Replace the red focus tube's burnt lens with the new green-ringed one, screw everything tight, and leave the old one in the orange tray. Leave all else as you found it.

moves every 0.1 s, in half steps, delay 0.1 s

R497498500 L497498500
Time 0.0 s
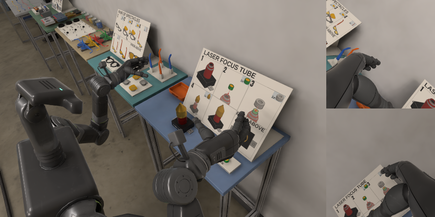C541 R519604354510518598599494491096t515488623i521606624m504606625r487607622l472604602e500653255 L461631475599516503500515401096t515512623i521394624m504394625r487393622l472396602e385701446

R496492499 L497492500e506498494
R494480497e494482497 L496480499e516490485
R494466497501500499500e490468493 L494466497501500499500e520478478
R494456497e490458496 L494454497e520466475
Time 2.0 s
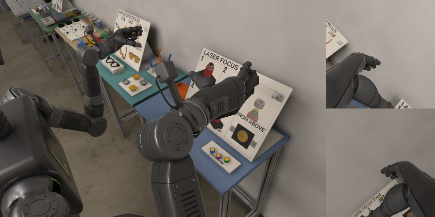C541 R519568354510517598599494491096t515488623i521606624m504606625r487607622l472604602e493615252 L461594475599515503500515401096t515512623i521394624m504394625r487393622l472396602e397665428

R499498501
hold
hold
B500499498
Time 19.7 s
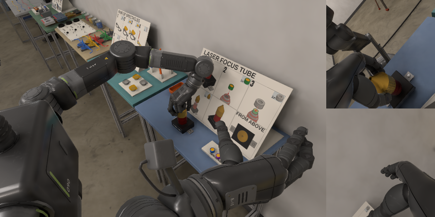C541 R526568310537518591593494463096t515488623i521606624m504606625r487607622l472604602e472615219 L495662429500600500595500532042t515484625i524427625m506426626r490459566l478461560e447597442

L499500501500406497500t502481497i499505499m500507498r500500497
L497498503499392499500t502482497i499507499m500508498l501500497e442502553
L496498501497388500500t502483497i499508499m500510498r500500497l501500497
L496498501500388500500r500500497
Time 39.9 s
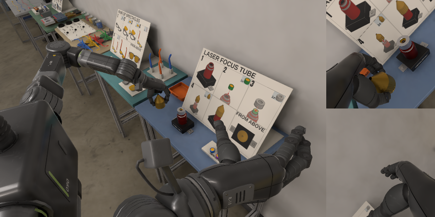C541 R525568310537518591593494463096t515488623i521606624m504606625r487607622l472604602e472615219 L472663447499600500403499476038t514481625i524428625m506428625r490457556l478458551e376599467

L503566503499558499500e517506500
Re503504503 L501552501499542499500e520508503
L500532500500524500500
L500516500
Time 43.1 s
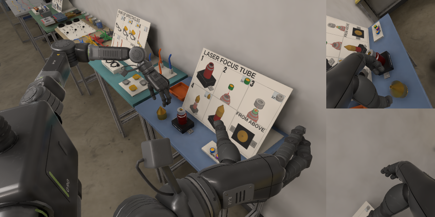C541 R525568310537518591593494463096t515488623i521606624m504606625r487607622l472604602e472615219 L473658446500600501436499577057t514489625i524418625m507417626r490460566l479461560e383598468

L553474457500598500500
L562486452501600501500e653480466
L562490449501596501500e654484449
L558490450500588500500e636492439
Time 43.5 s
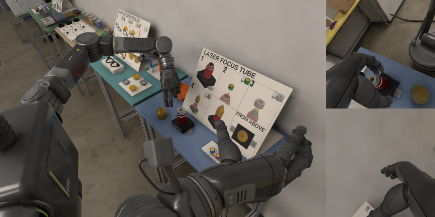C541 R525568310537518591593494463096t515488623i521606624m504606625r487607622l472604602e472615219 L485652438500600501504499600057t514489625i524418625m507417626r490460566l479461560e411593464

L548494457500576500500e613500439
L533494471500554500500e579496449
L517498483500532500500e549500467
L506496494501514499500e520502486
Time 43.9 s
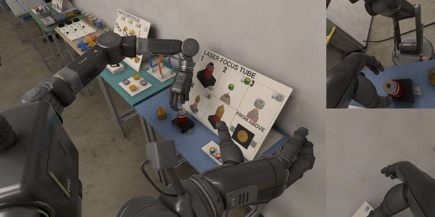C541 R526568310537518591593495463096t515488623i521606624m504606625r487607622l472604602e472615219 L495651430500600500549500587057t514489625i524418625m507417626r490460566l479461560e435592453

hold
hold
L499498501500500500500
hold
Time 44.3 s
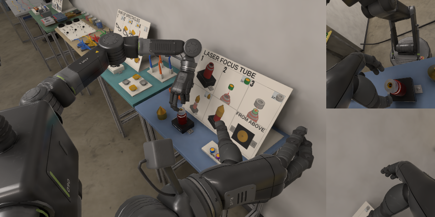C541 R525568310537518591593494463096t515488623i521606624m504606625r487607622l472604602e472615219 L495651430500600500554500584057t514489625i524418625m507417626r490460566l479461560e437592451

hold
L497502500500508500500t501498500i500503500m500503500
L497506500500522500500t501496500i500505500m500505500
L499512499500540500500m500506500
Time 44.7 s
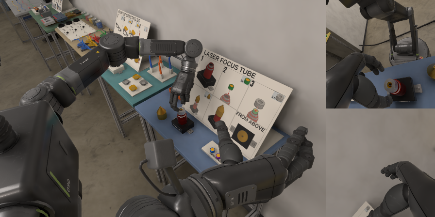C541 R526568310537518591593494463096t515488623i521606624m504606625r487607622l472604602e472615219 L496652430500600500558500581054t515489625i524419625m507419626r490460566l479461560e438593450

L499518499500558500500t500496500i500505500m500506500
L499524499500572500500t500496500e533502465
L499526499501576499500t500500499i499500500m500501500e535500467
L497524500501566499500t500495499i499503500m500503499r500500499l500500499e522500476
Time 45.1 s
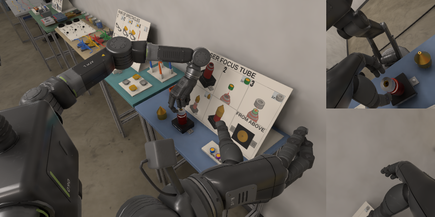C541 R526568310537518591593494463096t515488623i521606624m504606625r487607622l472604602e472615219 L496657430500600500588500547044t515484625i524425625m507425626r490460566l479461560e445594445

L494522500500548500500t500498500i500501500m500500499r499500500l500499500
L497514500500526500500t500495500i500502500m500502499r500500499
L499508501500510500500t500500501i500499500m500499500r500500501
L499504501
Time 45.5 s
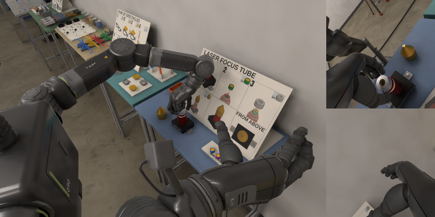C541 R525568310537518591593494463096t515488623i521606624m504606625r487607622l472604602e472615219 L496661429500600500598500519039t515480624i524426625m507426625r490460566l479461560e448595441

Lt500501500
Ll500501500
hold
Lt500496500i500503500m500502501
Lt500495500i500505500m500504500
L497498500500498500500t500495500i500505500m500505500
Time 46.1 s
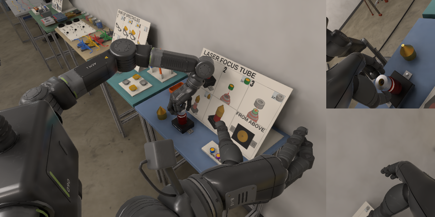C541 R526568310537518591593494463096t515488623i521606624m504606625r487607622l472604602e472615219 L496661429500600500598500518037t515479624i523427625m507427625r490460566l478461560e448595441

Lt500495500i500505500m500505500
L497498500500498500500t500496500i500505500m500505500
L497498500500494500500t500501500i500505500m500502500
L499498501500490500500t500495499i500502499m500502499r500500499
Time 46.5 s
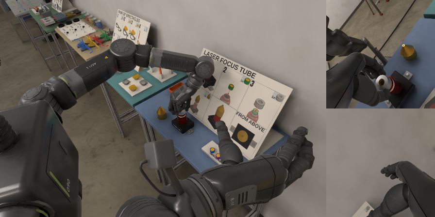C541 R526568310537518591593494463096t515488623i521606624m504606625r487607622l472604602e472615219 L496661429500600500598500519029t515476625i524432626m507431626r490460566l478461560e448595441

L499498501500478500500t501484496i499506498m499506497r500500497l501499498
L499498501500460500500t502475492i499510497m499511496
L499498501500430500500t503474492i498512497m499512496r500500497l501499497e475504524
L497498500500404500500t505475492i498513497m500512496r500500497
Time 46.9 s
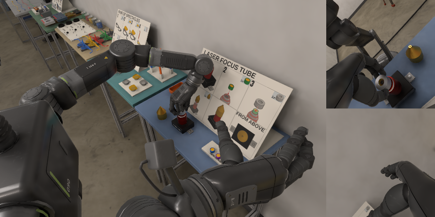C541 R526568310537518591593494463096t515488623i521606624m504606625r487607622l472604602e472615219 L496661430500600500591500542025t512473624i524433625m506432625r490460564l479460558e447597442

L497496500499390499500t508476492r500500497l500500498
L497496500499388499500r500500497l500500498e425500561
L497498500500388500500i497512496r500500497l500500498
L496498501500388500500e403488557
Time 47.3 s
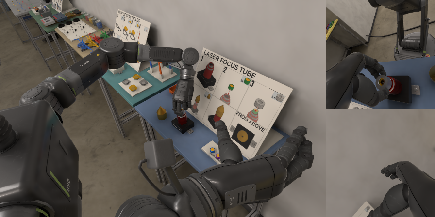C541 R525568310537518591593494464096t515488623i521606624m504606625r487607622l472604602e472615219 L496661430500600500532500595025t515473624i525433626m506433625r490460560l479460555e435597453

L496498501501388499500i497513496r500499497l500499498
L496498501501390499500
Re501500501 L494498500499402499500e420482530
L496498501499412499500i498514496r500499498l500499498e440468516
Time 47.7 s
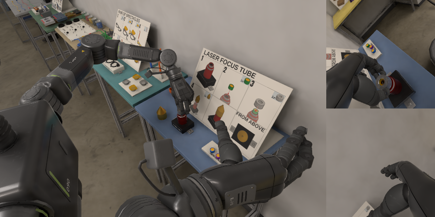C541 R525568310537518591593494464096t515488623i521606624m504606625r487607622l472604602e472615219 L495661430499600500452499588025t516473624i524432625m506433625r490459558l478459553e415595463

L497498500501420499500
L496498499503432500500
L496498499500438500500t502476492r499498499
L496498499500442500500e487490501
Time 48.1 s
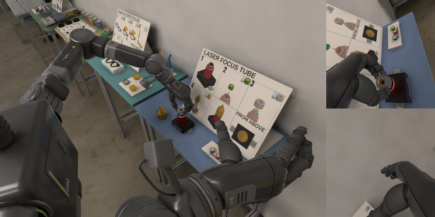C541 R525568310537518591593494463096t515488623i521606624m504606625r487607622l472604602e471615219 L495661430499600500413500549025t516473624i524432625m506433625r490458556l478458551e406589465

L496498499501442501500e491508503
L496498499501438501500e496524504
L497498497503434500500e506528503
L499498499503430500500
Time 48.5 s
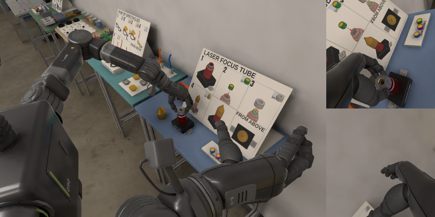C541 R526568310537518591593494463096t515488623i521606624m504606625r487607622l472604602e472615219 L495661429499600499401500512025t515473624i524432625m506433625r490457555l478458551e403590466

L499498499503420500500
L499498499501408501500
L499498499501398501500
L500498500501392501500
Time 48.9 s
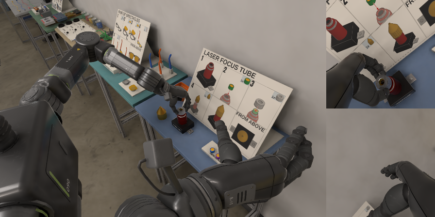C541 R525568310537518591593494463096t515488623i521606624m504606625r487607622l472604602e472615219 L495661429500600498416499445025t515473624i524432625m506433625r490457555l478458551e411593464

L500498500503390503500e600494454
L500498500503388503500
L500498500503388503500
L500498500501388504500e575496445
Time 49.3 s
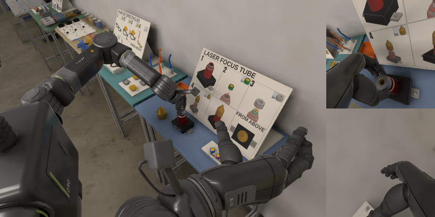C541 R525568310537518591593494463096t515488623i521606624m504606625r487607622l472604602e472615219 L495661429501600499473499404025t515473624i524433625m506433625r490457555l478458551e430593456

Re496496496 L499498501500390503500e569468439
L499498501501392501500e556462440
L499498501501424501500
L499498501501468501500e514494483
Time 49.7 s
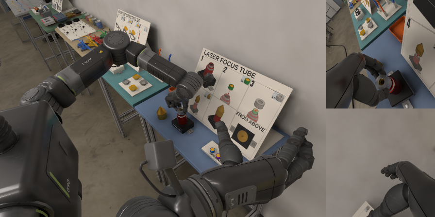C541 R526568310537518591593494463096t515488623i521606624m504606625r487607622l472604602e472615219 L495661429501600500558499419025t515473624i524433625m506433625r490457555l478458551e444589444

hold
hold
hold
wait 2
L497498503
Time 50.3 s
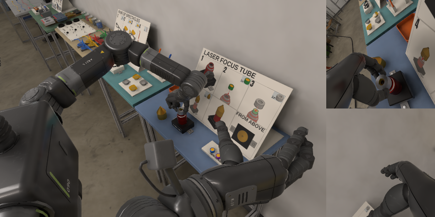C541 R526568310537518591593494463096t515488623i521606624m504606625r487607622l472604602e472615219 L495661429500600500563500423025t515473624i524433625m506433625r490457555l478458551e446588442

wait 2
L497498503500502500500t502485496i498509498m500506498
Lt500497500i500502500m500501500
L497498503500506500500t500501500i500499500m500499500
L497498503500512500500t500501500i500498500m500498500
L497500503500524500500t500501500i500498500m500498500
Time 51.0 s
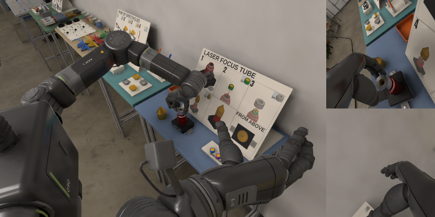C541 R526568310537518591593494463096t515488623i521606624m504606625r487607622l472604602e472615219 L495661429500600500562500422027t515475625i524432626m506433625r490457555l478458551e446588442

L499500501500540500500t500501500i500497500m500497500
L497498500499570499500t500504500i500496500m500495500r500502502l500501502
L496498501499596499500t500504499m500497500r500501504l501502503e455474534
L496498501500608500500r500502507l501502505
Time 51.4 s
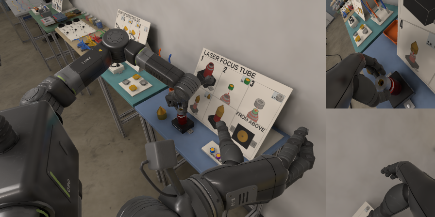C541 R526568310537518591593494464096t515488623i521606624m504606625r487607622l472604602e472615219 L496661430500600500533500406034t515478625i524429626m506429625r490457556l478458551e443586446

L496498501500612500500t500501500l501501503
L497498500500612500500m501500500r500501503
L497498500499610499500r500500502l500500502
L499498501499610499500t500499500r500500502
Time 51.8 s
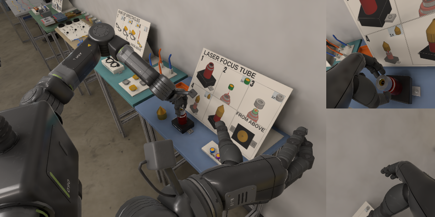C541 R525568310537518591593494464096t515488623i521606624m504606625r487607622l472604602e472615219 L495661430499600500453500412038t515481624i524427626m506427625r490459562l479460556e428583456

L497498503499608499500r500500502
L497496503500598497500r500500502l500500502
L499496501499584499500
L501498501499576501500e469498508
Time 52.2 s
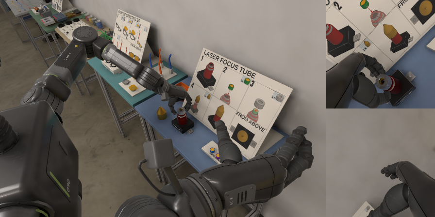C541 R525568310537518591593494464096t515488623i521606624m504606625r487607622l472604602e472615219 L495661430499600500404500471038t515480624i524427626m507427625r490459565l478461558e409587464

L501498501499568499500r500501501l501500501
L501498501499562499500
L500500503500558500500e497516503
L500498503499560499500
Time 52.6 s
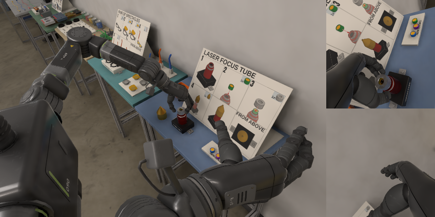C541 R525568310537518591593494464096t515488623i521606624m504606625r487607622l472604602e471614219 L495661430499600500403499523038t515480624i524427626m507427625r490460566l479461560e404587465

L500498503500564500500
L501496501500566500500
L500498497499570499500
L500500497499582499500
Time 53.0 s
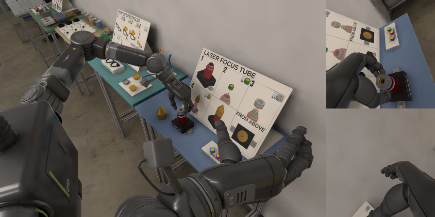C541 R525568310537518591593494463096t515488623i521606624m504606625r487607622l472604602e472614219 L495661430499600501423499564038t515480624i524427626m507427625r490460566l479461560e406592465

L499498499500594500500
L499498499500604500500e581514469
L501498499500610500500
L501498499500612500500e596506447
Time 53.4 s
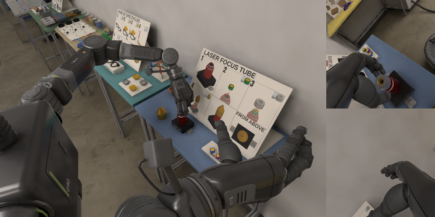C541 R525568310537518591593494463096t515488623i521606624m504606625r487607622l472604602e472615219 L495661430500600500481500598038t515480624i524427626m507427625r490460566l479461560e419597462

L499500499500612500500
L499498499503612500500
L499500499503612500500e572496439
L499498501503612500500
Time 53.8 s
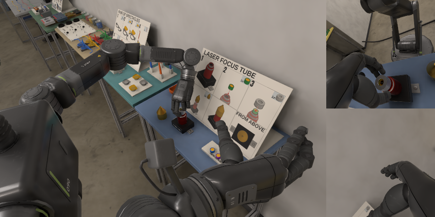C541 R526568310537518591593494463096t515488623i521606624m504606625r487607622l472604602e471614219 L495661430500600499559501580038t515480624i524427626m507427625r490460566l479461560e439599450

L499496501504610499500e542482457
L499496501504574499500
L499498501503532500500
hold
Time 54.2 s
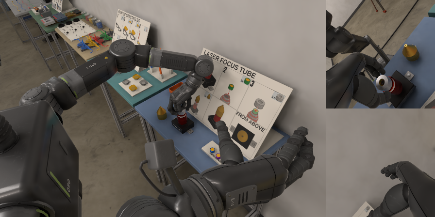C541 R526568310537518591593494463096t515488623i521606624m504606625r487607622l472604602e472614219 L495661429500600499598500521038t515480624i524427626m507427625r490460566l479461560e448596442

hold
L499498504503498500500t500499500i500503500m500501500
L500498503503496500500t500495500i500506500m500505500
L499498501501492499500i500506500
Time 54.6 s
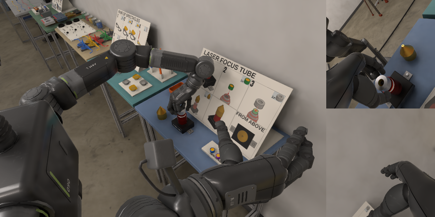C541 R526568310537518591593494463096t515488623i521606624m504606625r487607622l472604602e471615219 L495661430500600500598500518038t515480624i524427626m507427625r490460566l479461560e448596441

L497498500500486500500t500496500i500506500m500505500
L499498501500476500500t500496500i500506500m500499500
L499498501500462500500t500498499i499502499m499502499
L499498501500432500500t501493498i499504498m499504498r500499498l500500498e477504522
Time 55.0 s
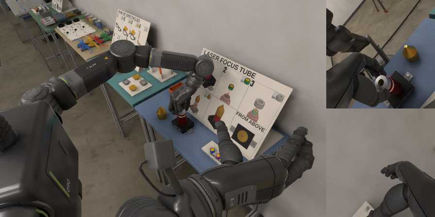C541 R525568310537518591593494463096t515488623i521606624m504606625r487607622l472604602e472615219 L495661430500600501596500529029t515476624i525433626m507431626r490460566l479461560e448597442

L499498501499404499500t502491498i498505498m499506498r500500497
L497498503500392497500m500505499r500500497l501500497
L497496503500388500500t501491498i499507498m500506498r500500497e427498559
L499496501500388500500t501490498i499508498m500507498r500500497l501499498
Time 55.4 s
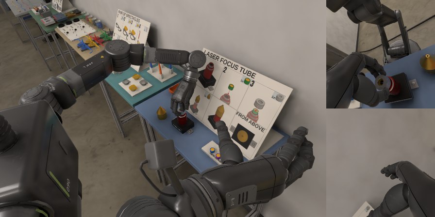C541 R526568310537518591593494464096t515488623i521606624m504606625r487607622l472604602e471614219 L495661430500600501560499580027t515474624i524432625m506431625r490460564l479461557e439599450

L499496501499388499500t501489498i499509498r500500497l500500498
L497496503500388497500t501489497m500507498r500500497l500500498e396488553
L499496504500390497500t500489497l500500498
L500496503500400497500r500499497l500499498
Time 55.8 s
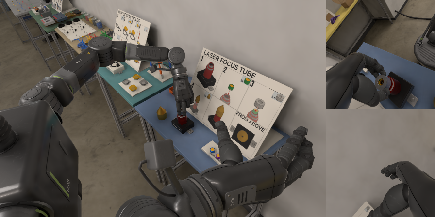C541 R525568310537518591593494464096t515488623i521606624m504606625r487607622l472604602e472615219 L495661430498600501481499598026t516473624i524432626m506431625r490460560l479460555e420597461

Re500500500 L500498503500410497500l500499498e437472519
L500498503501420499500
L499498504501430499500r500499498l500499498
L499498504501436499500
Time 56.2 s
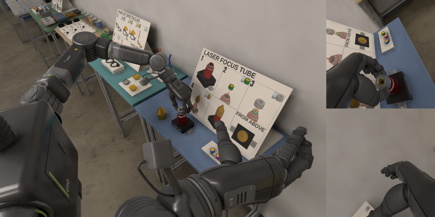C541 R525568310537517591593494463096t515488623i521606624m504606625r487607622l472604602e471615219 L495661429498600500423499564026t516473624i525432626m506431625r490459558l478459552e407592465

L499498504501440499500
L499498504501438499500r499498499e487504504
L499498504501434499500e496526504
L499498504503432500500
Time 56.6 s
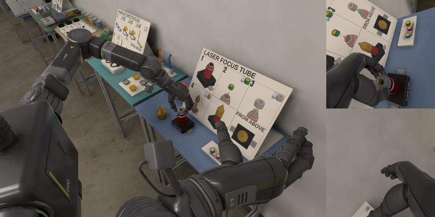C541 R525568310537518591593494463096t515488623i521606624m504606625r487607622l472604602e471615219 L495661429499600499402499522026t516473624i525432626m506431625r490458556l478458551e403590466

L499498504503428500500
L499498504503416500500
L499498504503404500500
L499498504501396501500
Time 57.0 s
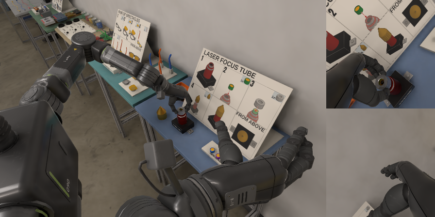C541 R525568310537518591593494463096t515488623i521606624m504606625r487607622l472604602e471614219 L495661429500600499405499467026t516473624i525433626m506432625r490457556l478458551e408592465

L499498504501392501500e594494462
L499498504501390501500
L497498503501388501500t498487497m500504499
L497498503501388501500e579508449
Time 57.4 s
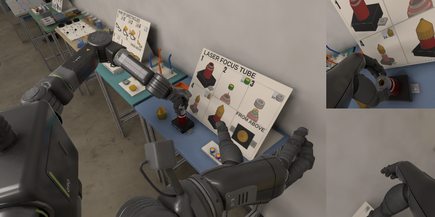C541 R526568310537518591593494463096t515488623i521606624m504606625r487607622l472604602e472614219 L495661429500600499448499414026t516475624i524434625m506433625r490457556l478458551e427592458

L496498501501390501500e570488446
Re503504503 L496498501501390501500e565466440
L496498501501398501500e551462446
L496496501501436501500
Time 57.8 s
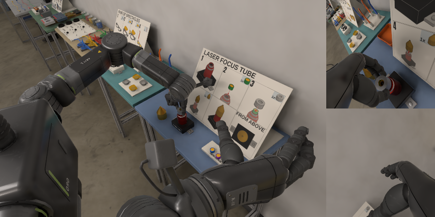C541 R526568310537517591593494463096t515488623i521606624m504606625r487607622l472604602e471614219 L496661430501600500539499408026t514475624i524435625m506433625r490457556l478458551e442590446

L496496501500478500500
hold
hold
L497498500500500500500
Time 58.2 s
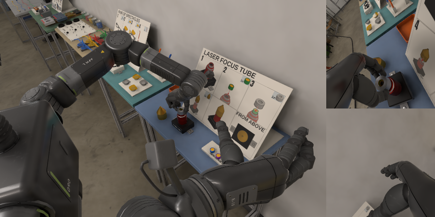C541 R526568310537518591593494463096t515488623i521606624m504606625r487607622l472604602e472615219 L496661430500600501564500423026t514475624i524435625m506433625r490457556l478458551e446588443

hold
hold
Lt502486497
Lt502488497i498505498
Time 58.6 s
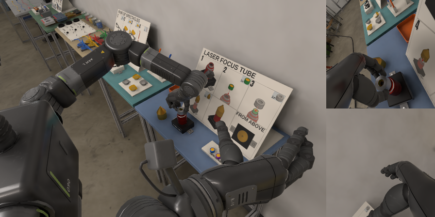C541 R526568310537518591593494463096t515488623i521606624m504606625r487607622l472604602e472615219 L496661430500600501564500423026t514475624i524435625m506433625r490457556l478458551e446588442

L497498500499506499500t501495499i499502499m500502499
L497498500499510499500t499500500i501500500m500499500
L497496500500524500500t499501500i501499500
L497498500500540500500t499502500i500498500m500498500
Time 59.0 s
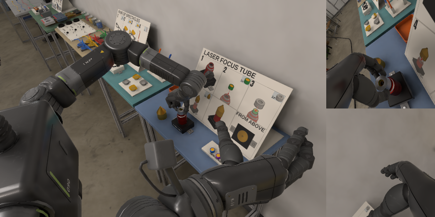C541 R526568310537518591593494463096t515488623i521606624m504606625r487607622l472604602e472615219 L496661430500600500560500420028t515476624i525433625m506432625r490457556l478458551e446588443

L499498501499568499500t499502500i499498500m500497500
L497498503499594499500t499504500i500496500m500496500e457474533
L496498501500608500500i500497500
L497498500500612500500t500502500
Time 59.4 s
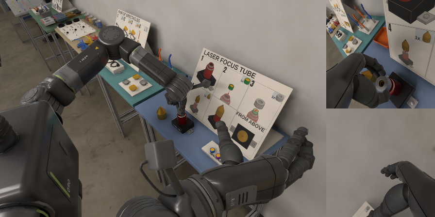C541 R526568310537518591593494464096t515488623i521606624m504606625r487607622l472604602e472615219 L495661430500600500508500400035t514479624i524430625m506428625r490457556l478458551e440585447

L497496500500610500500t501500500i500497500m500499500r500501502l500501501e423494552
L497498500499612499500r500502506l501502505e407510556
L497498500499610499500i499498500r500501504l501501504
L497500503499610499500r501503504l501502504
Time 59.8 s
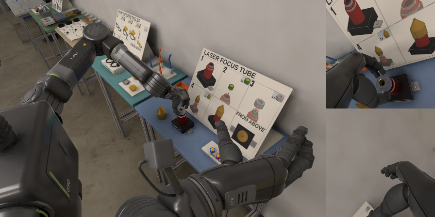C541 R525568310537518591593494464096t515488623i521606624m504606625r487607622l472604602e472615219 L495661429499600499431499428038t514480624i524427625m506427625r490459559l478460554e424584458

L499496504500598497500r500501505l501502503
L497498503499584499500
L500498500497578500500l500500502e464500509
L501498501499570499500r500500502
